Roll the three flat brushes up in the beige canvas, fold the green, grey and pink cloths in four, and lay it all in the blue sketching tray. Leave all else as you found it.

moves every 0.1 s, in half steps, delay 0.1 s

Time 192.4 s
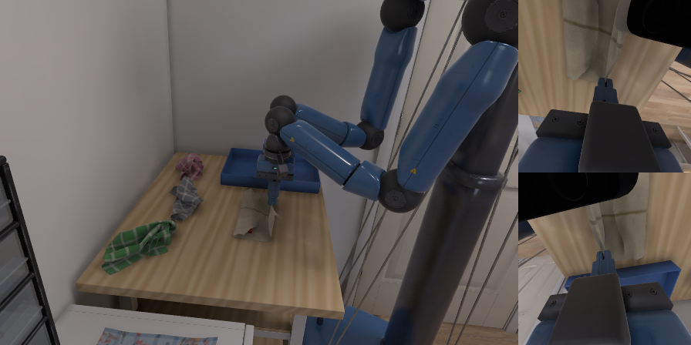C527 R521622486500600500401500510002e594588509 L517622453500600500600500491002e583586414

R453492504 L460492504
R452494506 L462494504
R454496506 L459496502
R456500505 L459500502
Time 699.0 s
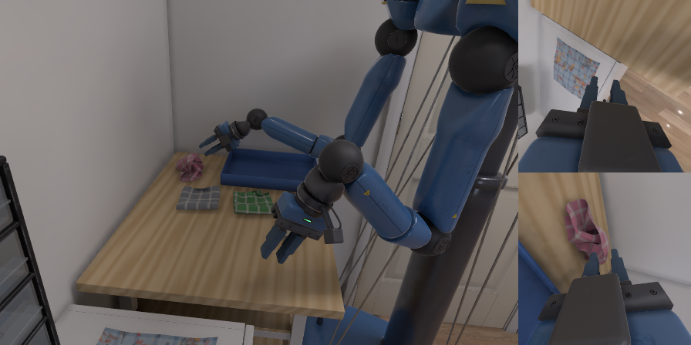C527 R458623542418557506443418504025e582604516 L514610383457590501589543517026e599606403

R499504504505494505500
hold
R501500502
hold
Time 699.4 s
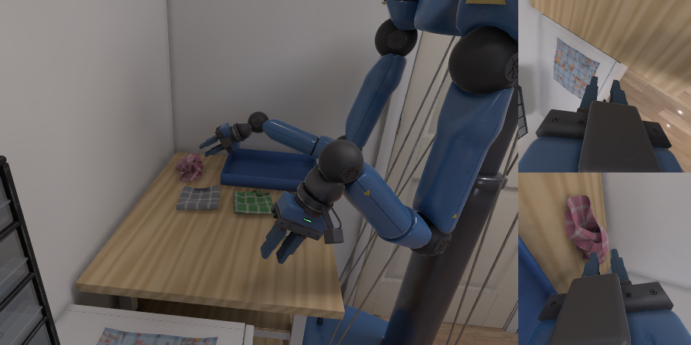C527 R458624543416554505446416498025e583604516 L514610383457590501589543517026e599606403

R500500500
hold
R500500500502500499497
R497504497
R492508492
R489512488
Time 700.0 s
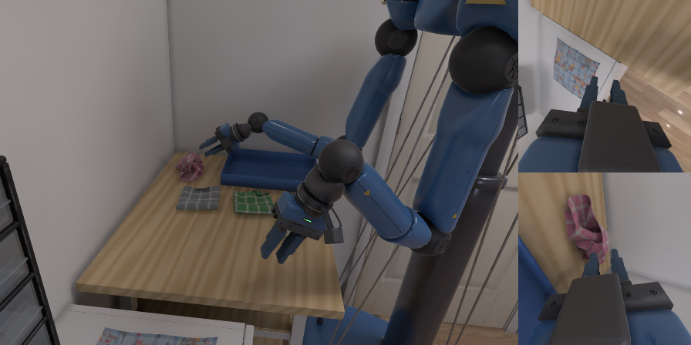C527 R457625543416554505446416497025e583604516 L514610383457590501589543517026e599606403

R489514488
R487512491
R488510493
R489510497
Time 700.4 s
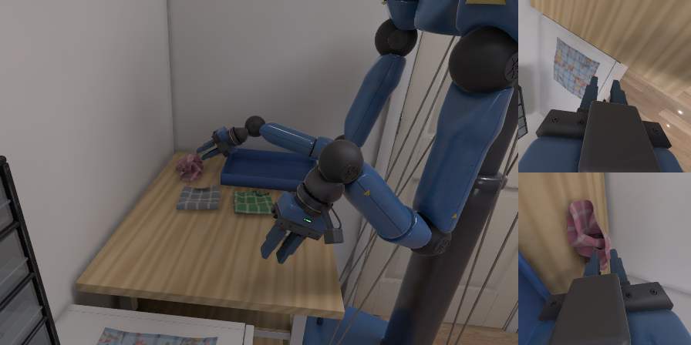C527 R455627540416554505446416497022e581604516 L514610383457590501589543517026e599606403

R487508499
R487506499
R489506499
R490504501
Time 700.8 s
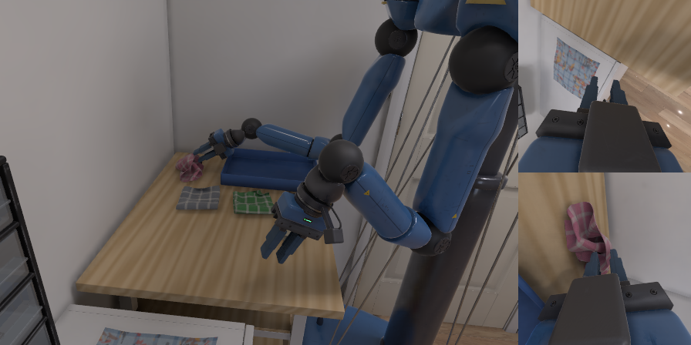C527 R452629540416554505446416497022e579603517 L514610383457590501589543517026e599606403

R488502501
R488500501
R488500503
R487500505
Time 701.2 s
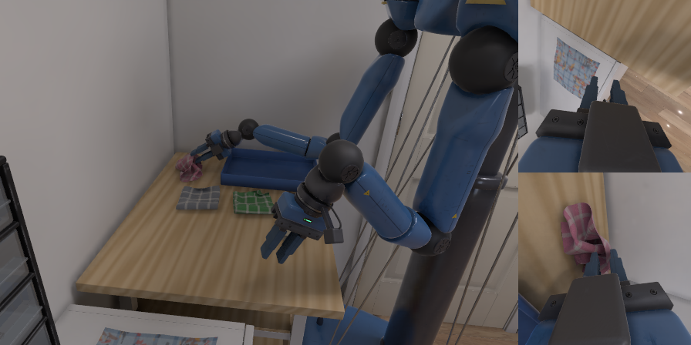C527 R449630540416554505446416497022e576602517 L514610383457590501589543517026e599606403

R487500505
R487500505
R489500507
R493500506
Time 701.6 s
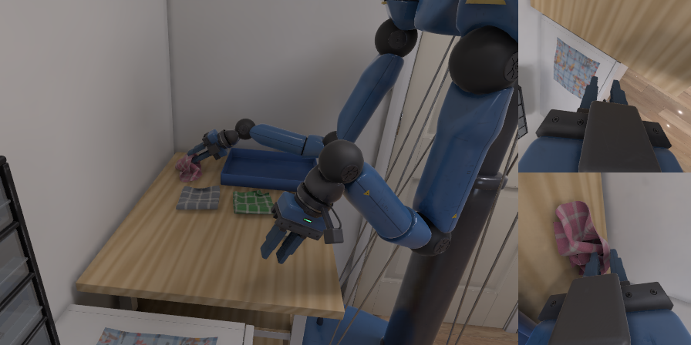C527 R446630541416554505446416497022e573601518 L514610383457590501589543517026e599606403

R497500503
hold
R498498501
hold
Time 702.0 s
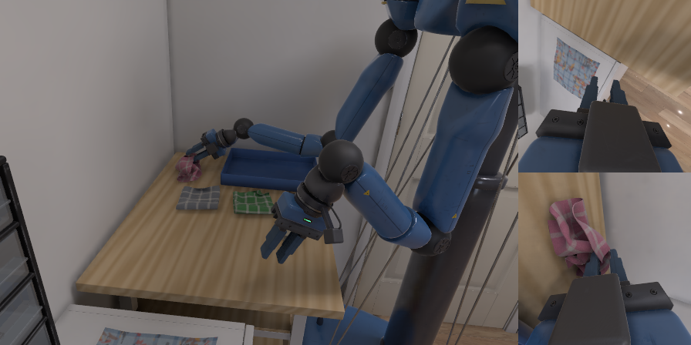C527 R445630542416554505446416497022e572601518 L514610383457590501589543517026e599606403

hold
hold
hold
R510494499
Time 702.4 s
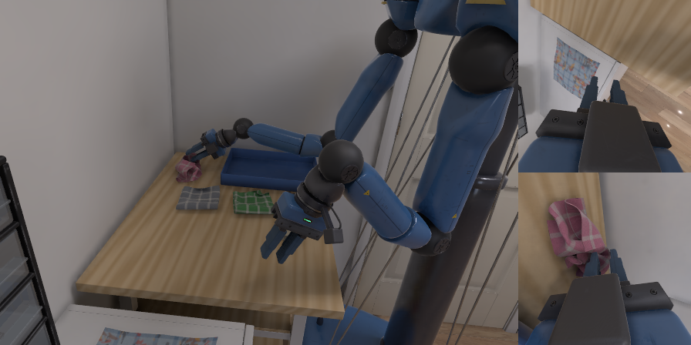C527 R445630542416554505446416497022e572601518 L514610383457590501589543517026e599606403

R518488499
R524486498499502498500
R526484497499504496500
R526486495499504496500
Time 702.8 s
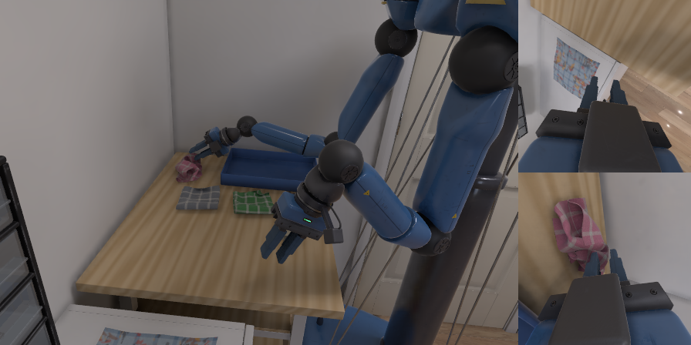C527 R449628542416555506445416498022e575602518 L514610383457590501589543517026e599606403

R521492494499504496500
R514496492503506495500
R511500487504508493500
R512504482506512490500
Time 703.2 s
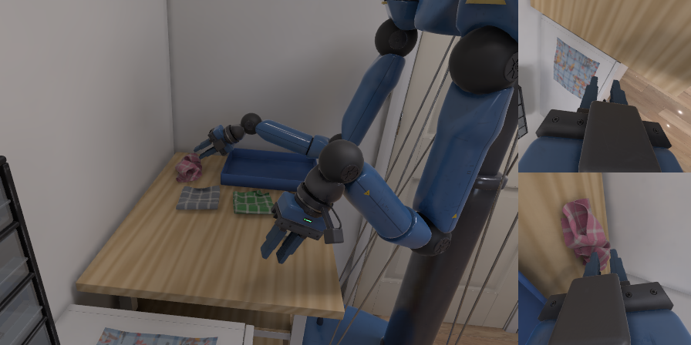C527 R453626540419557510442418500022e578603516 L514610383457590501589543517026e599606403

R511504479508514490500
R508502477508516490500
R505502478507516488500
R501506481508514490500
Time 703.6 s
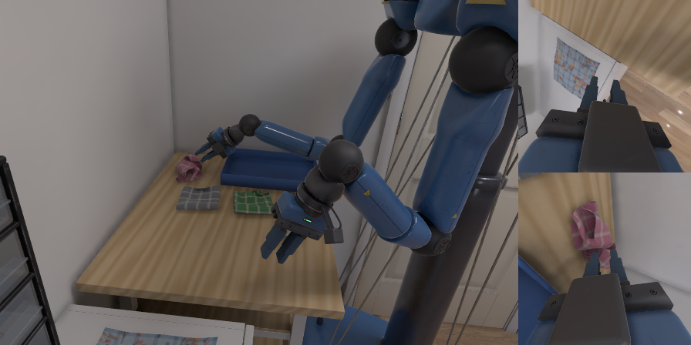C527 R455627536425563522436423502022e578603514 L514610383457590501589543517026e599606403

R499510482508514490500
R497514482508514490500
R495516483508512492500
R496516486504510493500
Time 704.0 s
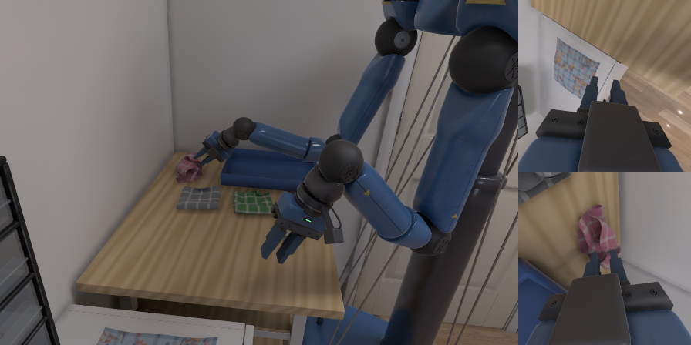C527 R455630532433567533431428505022e574602511 L514610383457590500589543517026e599606403

R497510490503506495500
R499504496
R499502498
R500498500500500500500
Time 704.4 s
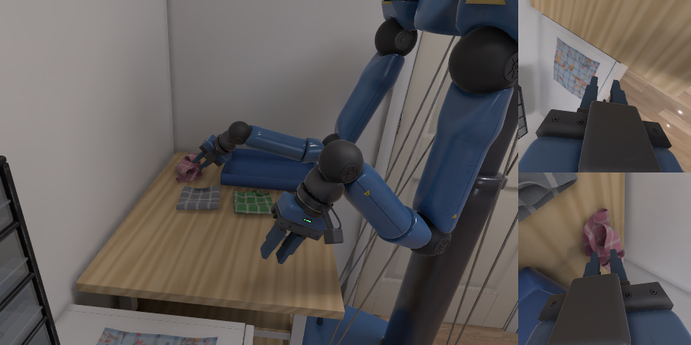C527 R455632530437568537429430506022e571601510 L514610383457590501589543517026e599606403

hold
R499500498
R495502497
R493504496
R490506494
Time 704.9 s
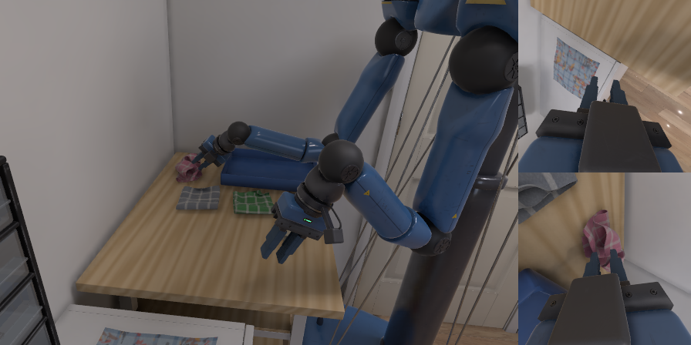C527 R454632529437568537429430506022e571601510 L514610383457590501589543517026e599606403

R488508493500500500503
R486506493
R486508495
R485508500
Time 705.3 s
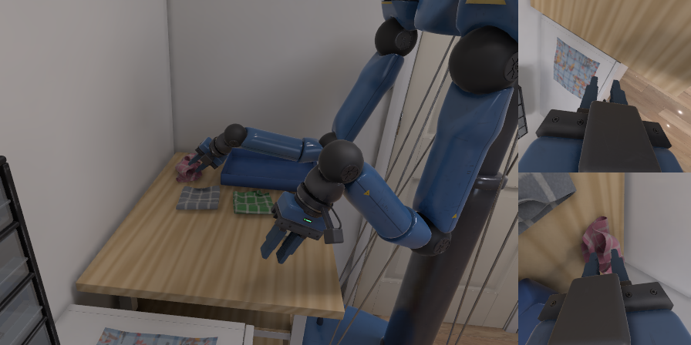C527 R451634528437568538429430506025e568600509 L514610383457590501589543517026e599606403

R486508502
R489508505
R489508507
R489506505
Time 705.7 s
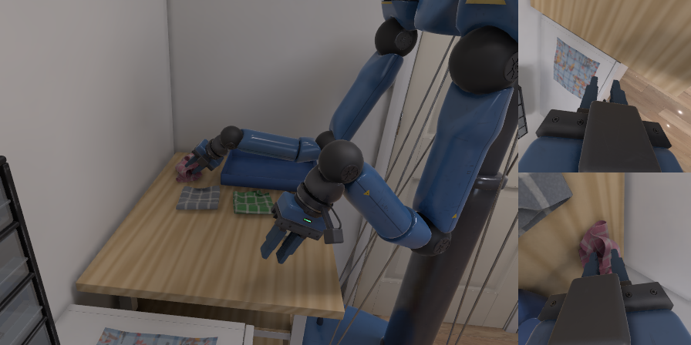C527 R448636528437568538429430506025e566599510 L514610383457590501589543517026e599606403

R489506505
R489506507
R487506507
R487506505
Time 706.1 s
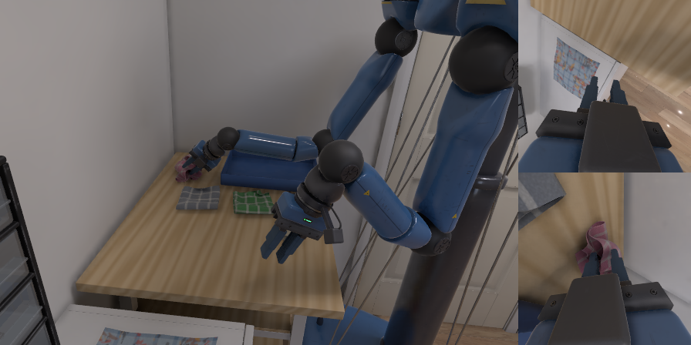C527 R446637530437568538429430506025e563598510 L514610383457590501589543517026e599606403

R489506505
R491504504
R493502504
hold
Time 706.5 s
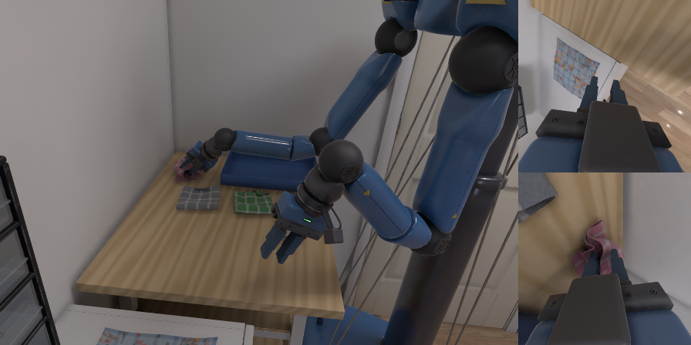C527 R443638531437568537429430506025e560597510 L514610383457590501589543517026e599606403

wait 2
R499500502
R496500507
R492498508
R491498506500500500496
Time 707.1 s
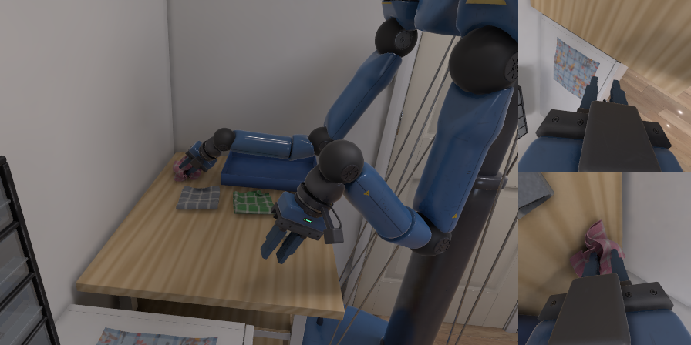C527 R442639532437568537429430506025e559596511 L514610383457590501589543517026e599606403

R495500503
R499500502500500500496
R498498501
R498498501500500500496
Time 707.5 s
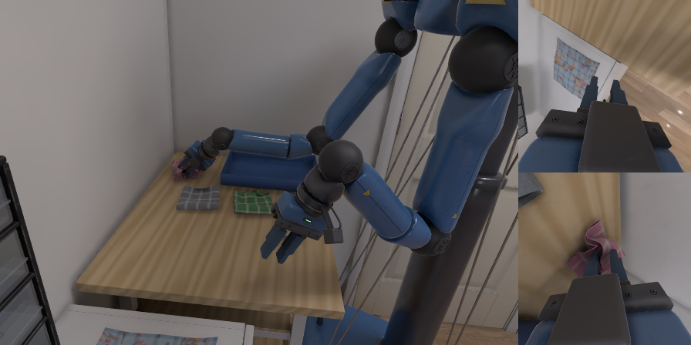C527 R441639533437568538429430506021e558595511 L514610383457590501589543517026e599606403

R498498501
R498498501500500500496
R498500501500500500496
R500500500500500500496
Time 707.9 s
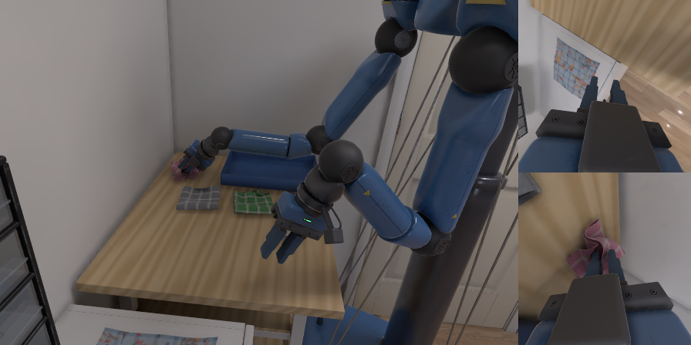C527 R441638533437568538429430506017e558595511 L514610383457590501589543517026e599606403

hold
R500498500500500500496
hold
R500500500500500500497
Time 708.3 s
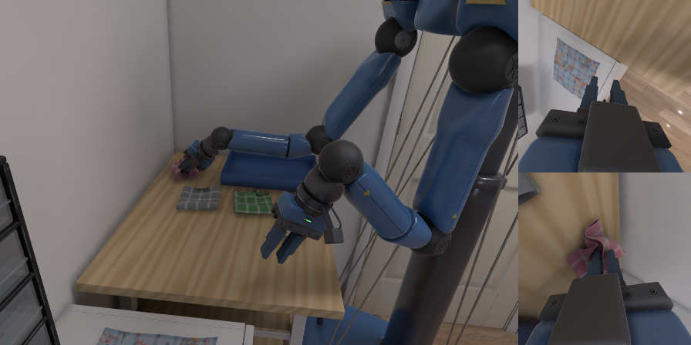C527 R440638533437568538429430506013e557595511 L514610383457590501589543517026e599606403

hold
hold
R500498500500500500509
hold
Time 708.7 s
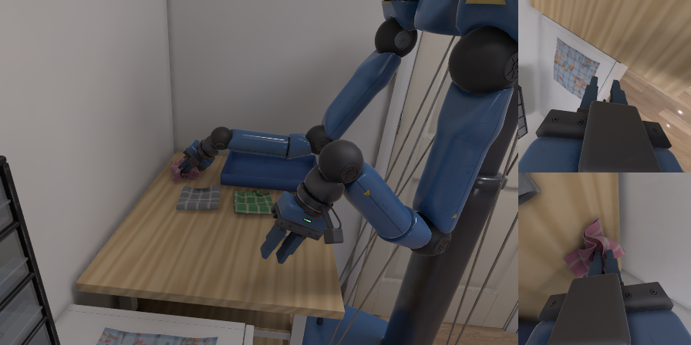C527 R440638533437568538429430506009e557595511 L514610383457590501589543517026e599606403

hold
R500500500500500500497
R500500500500500500497
hold
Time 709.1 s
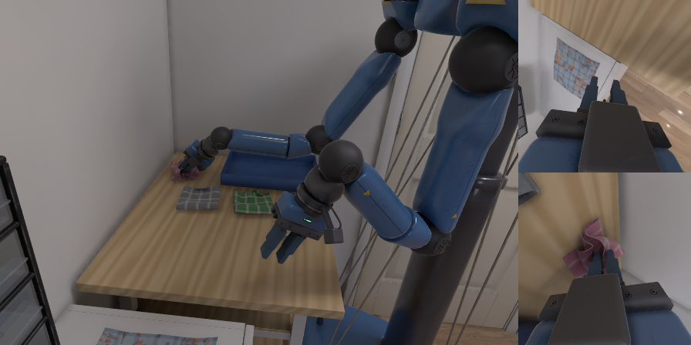C527 R440638533437568538429430506012e557595511 L514610383457590501589543517026e599606403

hold
hold
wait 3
R500498500500500500497
hold
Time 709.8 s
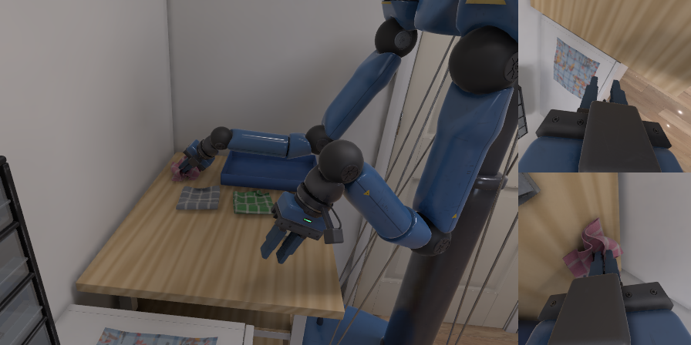C527 R440638533437568538429430506007e557595511 L514610383457590501589543517026e599606403

hold
hold
hold
R500500500500500500497
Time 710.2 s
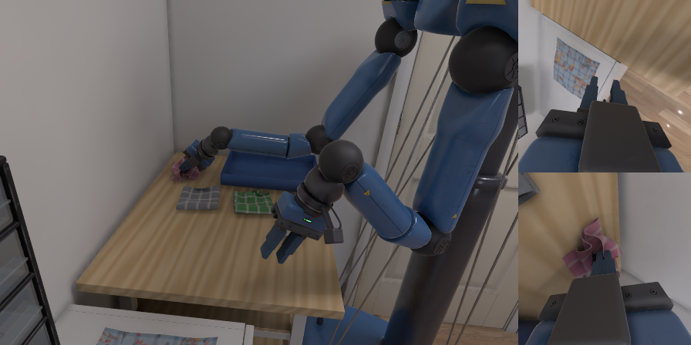C527 R440638533437568538429430506002e557595511 L514610383457590501589543517026e599606403

hold
hold
R500498500500500500505
hold
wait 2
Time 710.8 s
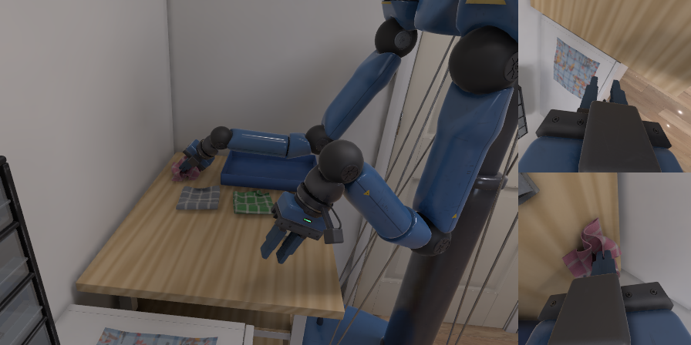C527 R440638533437568538429430506002e557595511 L514610383457590501589543517026e599606403

hold
hold
R502492499
R504482499
R503472497
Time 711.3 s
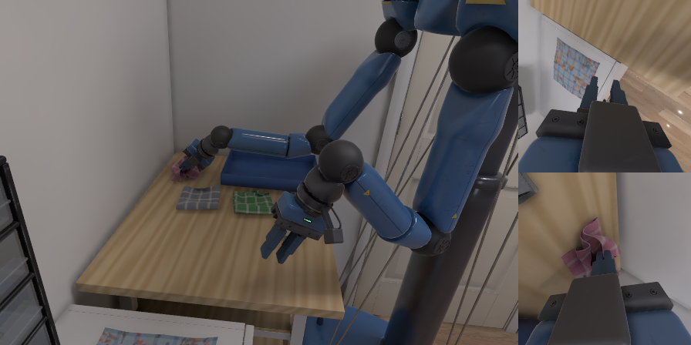C527 R440637533437568538429430506002e557595511 L514610383457590501589543517026e599606403

R503466497
R506464498
R506462498
R506462500498500501500
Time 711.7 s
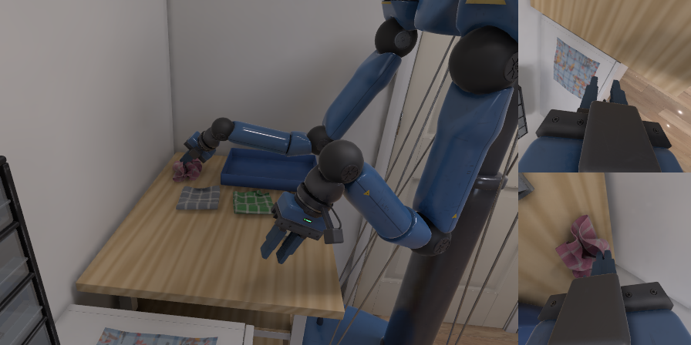C527 R441629532437568537429430506002e558595511 L514610383457590501589543517026e599606403

R506462500496498501500
R506462500492494500500
R506462500490492501500
R507460502486490502500
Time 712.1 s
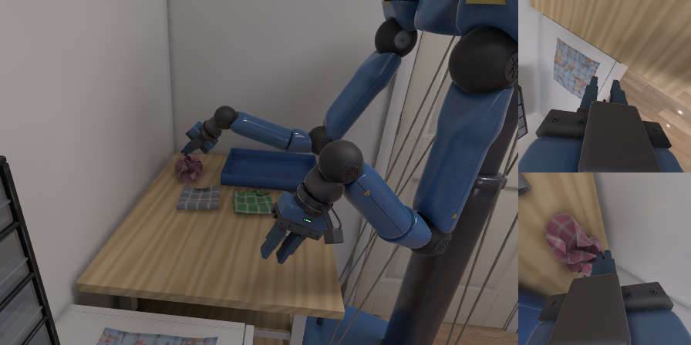C527 R443621532436569532429430507002e559596511 L514610383457590501589543517026e599606403

R509458502484488502500
R508458500484488502500
R508458500485490500500
R508456500486490502500
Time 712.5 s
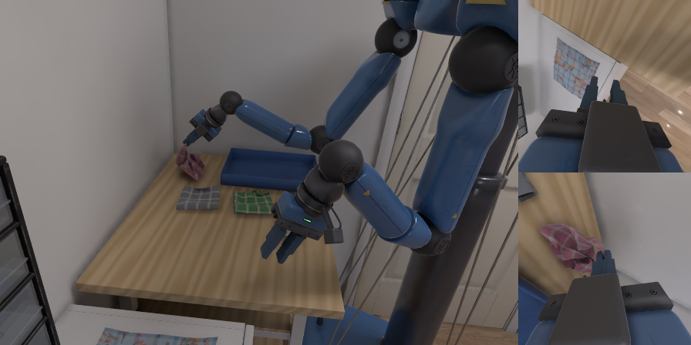C527 R445612532433571519429430509002e560596514 L514610383457590501589543517026e599606403

R508456498488490501500
R508454498491490498500
R507450496493490498500
R507444496496488499500
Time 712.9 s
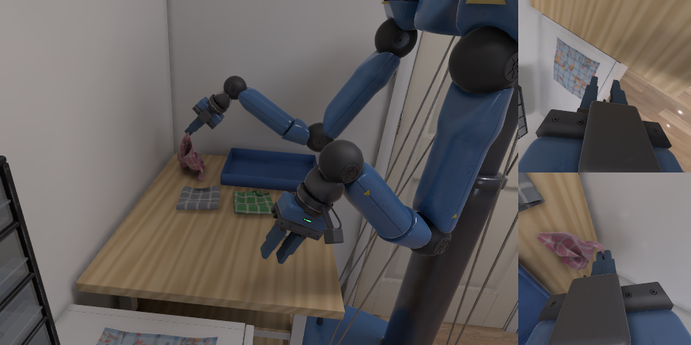C527 R446602532432573508428431509002e558595517 L514610383457590501589543517026e599606403

R508442498497488497500
R508442498495490497500
R507444496495490497500
R508450498498492499500
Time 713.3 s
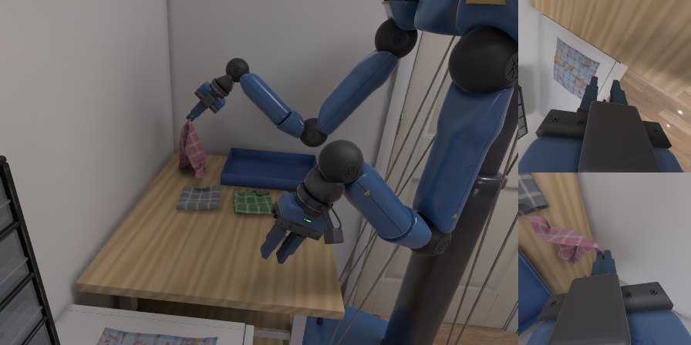C527 R448589531433574500426433505002e553592519 L514610383457590501589543517026e599606403

R508456498498492499500
R504468499
R502478499498496499500
hold
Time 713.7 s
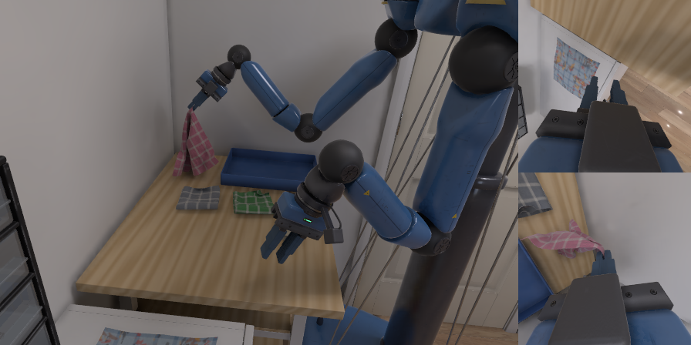C527 R449581531434575495425434503002e548589521 L514610383457590501589543517026e599606403

R502496499500500500500
hold
hold
hold
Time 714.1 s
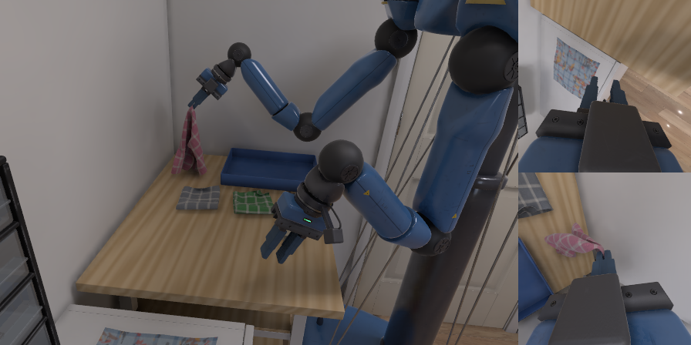C527 R449580531434575495425434502002e548588522 L514610383457590501589543517026e599606403

hold
hold
L500498500
R500492500e500492500 L500490500e500492500
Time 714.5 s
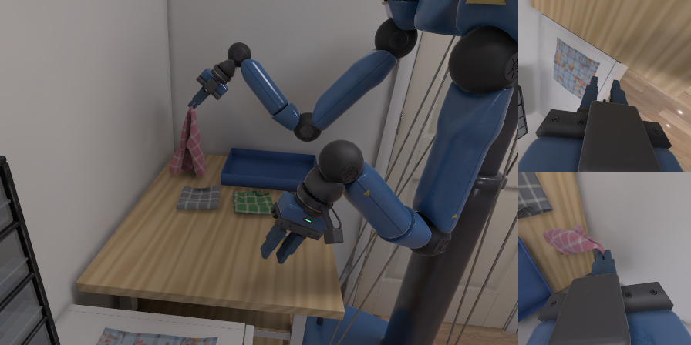C527 R449580531434575495425434502002e548588522 L514610383457590501589543517026e599606403

R500478500e500478500 L500478500e502478501
R500464500e500464500 L500464500e502464501
R500454500e498456501 L502454499e500458500
R502444499e494452502 L502446499e493458498
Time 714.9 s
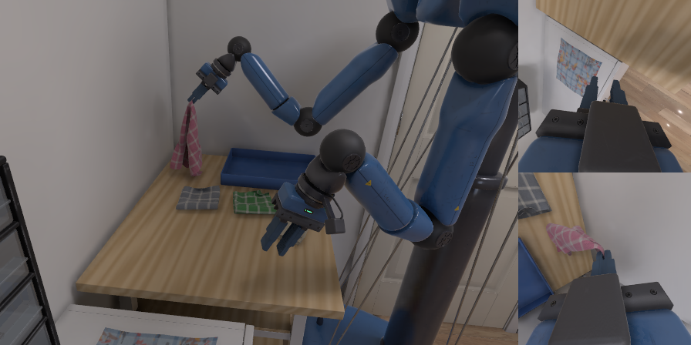C527 R449574531434575495425434502002e548584522 L514604383457590501589543516026e599601403

R502450499e496456501 L500450500e496458499
R500456500e498458501 L500456500e498458501
R500458500e500460500 L500458500e500460500
R500458500e500460500 L500460500e502460499
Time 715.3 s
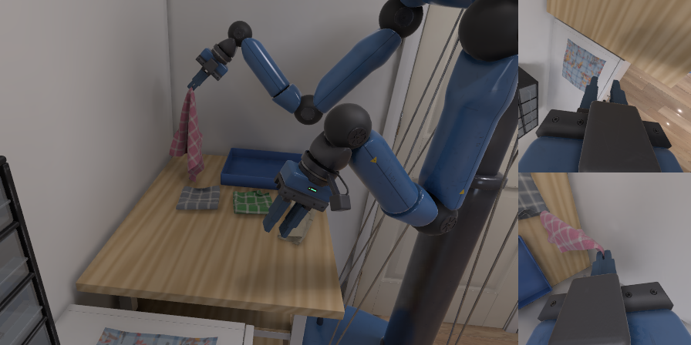C527 R449563531434575495425434502002e547574522 L514593383457590501589543516026e598592402

R500458500e500460500 L500460500e502460499
R500462500e502460499 L500462500e502460501
R500460500e502460499 L500460500e502460501
R500458500e500460500 L500458500e502460499
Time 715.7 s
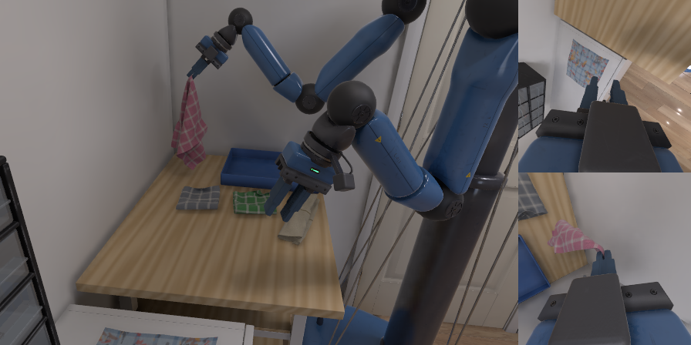C527 R449555531434575495425434502002e547565522 L514584383457590501589543517026e598583402

R500462500e502462499 L500462500e504460501
R500474500e508468498 L500474500e511462503
hold
R502498499
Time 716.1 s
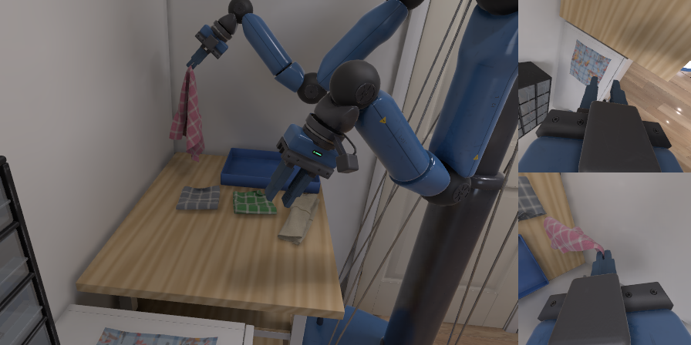C527 R449548531434575495425434502002e547556522 L514578383457590501589543517026e599574403

hold
L500496500
hold
hold
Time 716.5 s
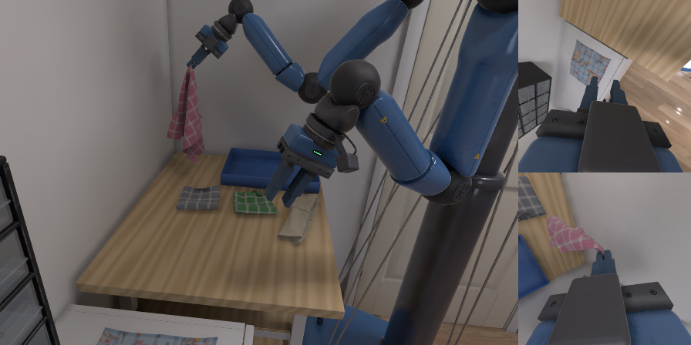C527 R449548531434575495425434502002e548556522 L514578383457590501589543516026e599573403

hold
hold
hold
hold
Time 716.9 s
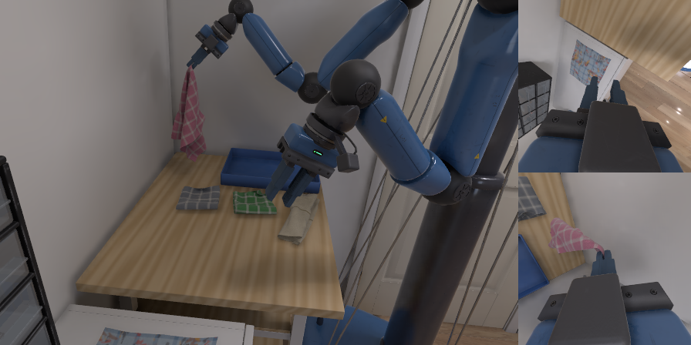C527 R449548531434575495425434502002e548556522 L514578383457590501589543517026e599573403

hold
hold
hold
hold
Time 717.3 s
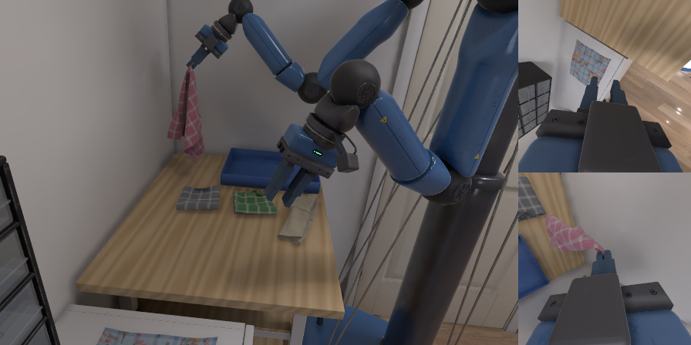C527 R449548531434575495425434502002e548556522 L514578383457590501589543517026e599573403

hold
hold
hold
hold
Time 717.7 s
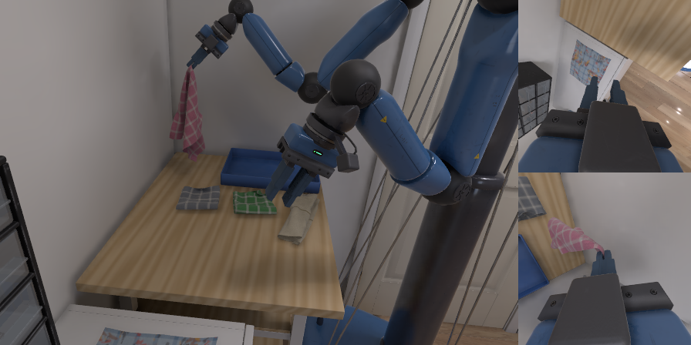C527 R449548531434575495425434502002e548556522 L514578383457590501589543517026e599573403

hold
hold
hold
hold
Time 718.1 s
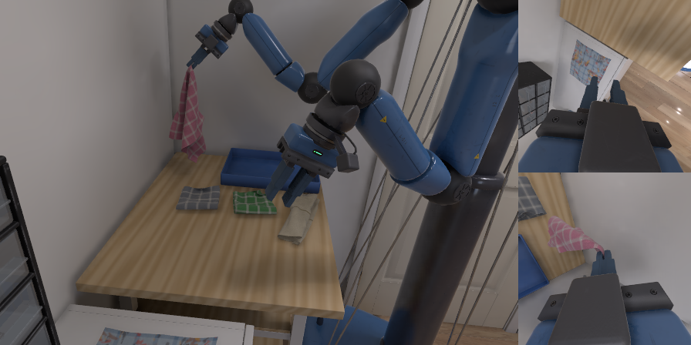C527 R449548531434575495425434502002e548556522 L514578383457590501589543517026e599573403

hold
hold
hold
hold
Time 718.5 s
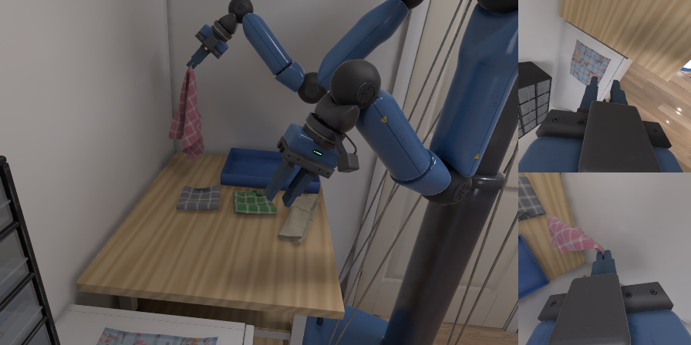C527 R449548531434575495425434502002e548556522 L514578383457590501589543517026e599573403

hold
hold
hold
hold
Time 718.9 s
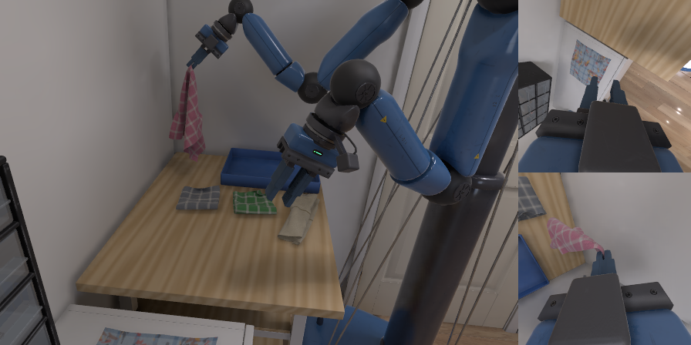C527 R449548531434575495425434502002e548556522 L514578383457590501589543517026e599573403

hold
hold
hold
hold
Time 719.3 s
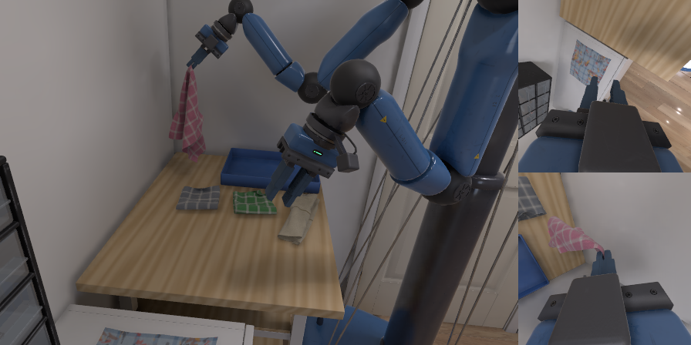C527 R449548531434575495425434502002e548556522 L514578383457590501589543517026e599573403

hold
hold
hold
hold
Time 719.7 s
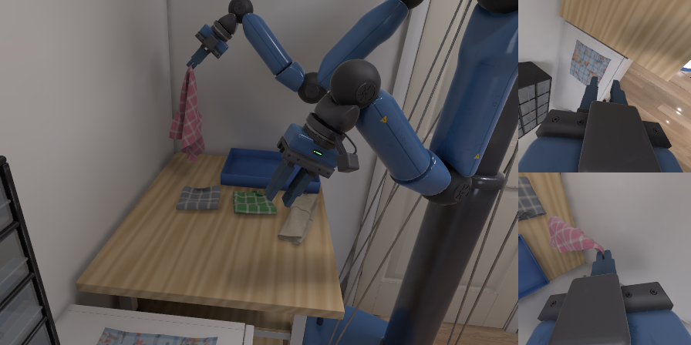C527 R449548531434575495425434502002e548556522 L514578383457590501589543517026e599573403

hold
hold
hold
hold
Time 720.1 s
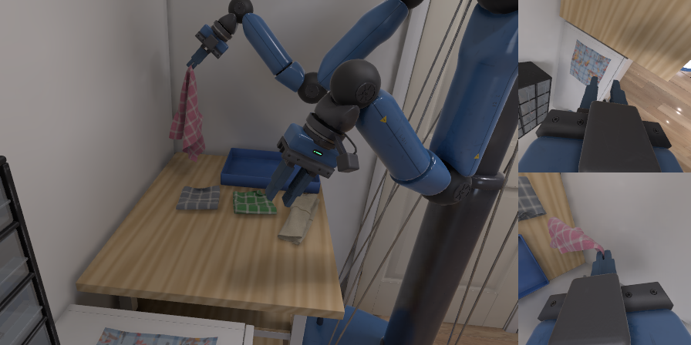C527 R449548531434575495425434502002e548556522 L514578383457590501589543517026e599573403

hold
hold
hold
hold
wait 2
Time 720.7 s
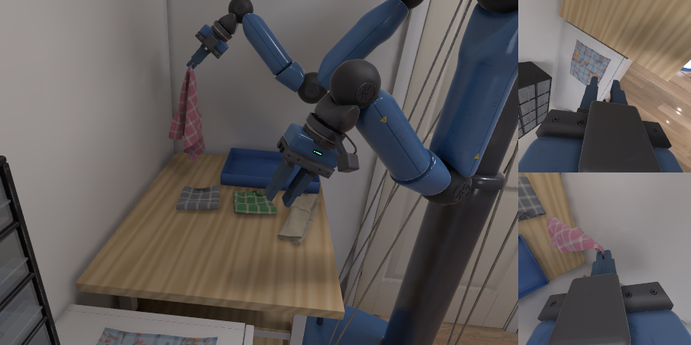C527 R449548531434575495425434502002e548556522 L514578383457590501589543517026e599573403

hold
hold
hold
hold
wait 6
